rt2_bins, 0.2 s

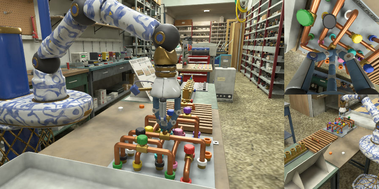R 631 -172 102, 1 -1 -100, -2 100 -1, 0, tips 0 -4 144, 5 6 148, -6 5 148. Base. Camera 738 -719 338, -30 92 -24, 95 31 -1

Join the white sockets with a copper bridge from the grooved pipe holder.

0 125 130 146 127 126 126 255 128 119 129 138 134 131 119 134 131 128 128 128
